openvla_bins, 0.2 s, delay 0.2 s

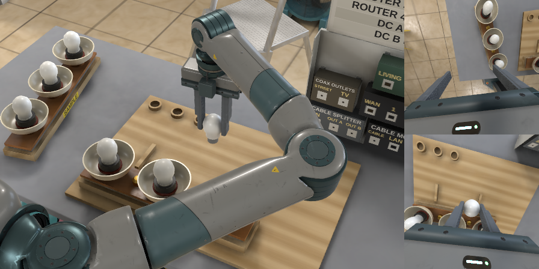R 25 -20 1277, 1 71 71, 93 26 -27, 46. L -586 -318 1355, 1 72 70, 90 29 -31, 128. Base. Camera 1917, -1 -72 -70

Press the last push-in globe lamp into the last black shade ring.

134 158 107 128 128 128 68 128 128 128 128 128 128 255 128 128 128
